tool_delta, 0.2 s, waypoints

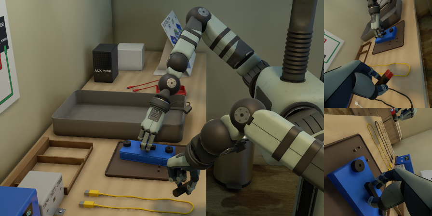R -40 582 1031, -29 95 9, -27 0 -96, 27, tips 13 19 104, 20 58 105, 6 59 105, -8 34 55. L 56 519 723, 0 100 0, 67 0 -74, 5, tips 14 -27 104, 13 -52 105, 5 -38 53, -8 -37 47. Base. Camera 630, 0 40 92, 100 -1 0

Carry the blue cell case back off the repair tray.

R501499502501500499487t500507500i500492500m500493500r500500500 L500500500500499500495t501485495i503515494m500501501r500500500 B500501500
